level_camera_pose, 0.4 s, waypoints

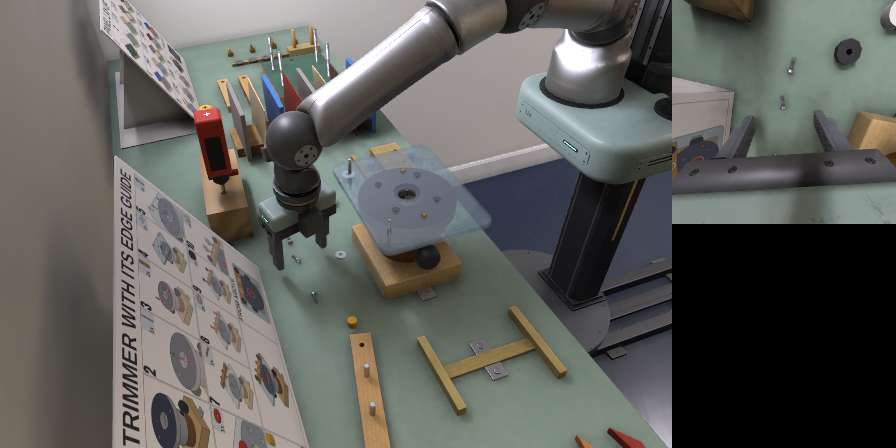R -87 605 630, -6 99 9, 81 0 58, 72. Base. Camera 641, -3 66 75, 100 5 0
R478651408494599509581500558072 B500500500

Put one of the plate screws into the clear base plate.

R478655408494599509582500558032
